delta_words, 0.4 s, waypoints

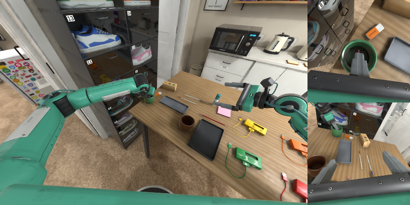R 341 331 401, -63 35 70, 55 -44 71, 110. L -35 486 573, 16 85 51, 95 1 -31, 0. Camera 1423, 0 70 72, 100 0 0

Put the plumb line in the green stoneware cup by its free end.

R right 0 tipaway 0 L right 1 down 7 away 2 tipnear 1 open 14
